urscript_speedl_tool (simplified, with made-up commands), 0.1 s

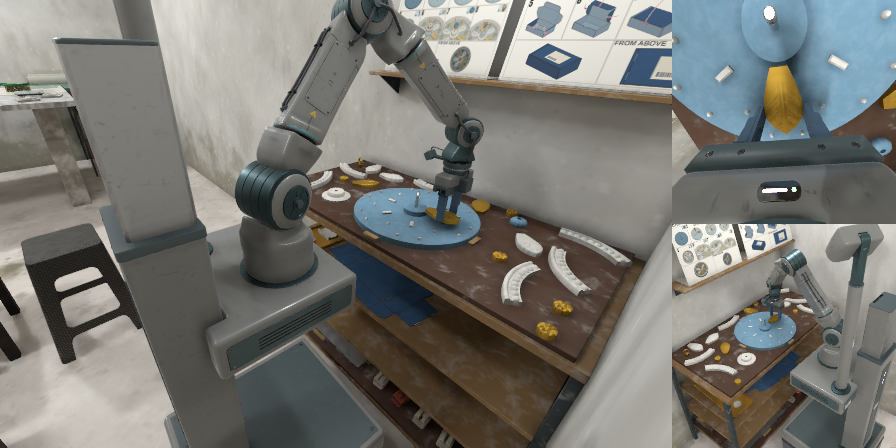R 315 393 779, 1 100 -1, 76 0 65, 54. Base. Camera 458, 1 49 87, 100 -2 0

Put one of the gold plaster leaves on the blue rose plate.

speedl(in_tool([0.001, 0.000, 0.048, 0.00, 0.00, 0.00]), a=5)
rq_move(152)
set_base([0.000, 0.000, 0.00])
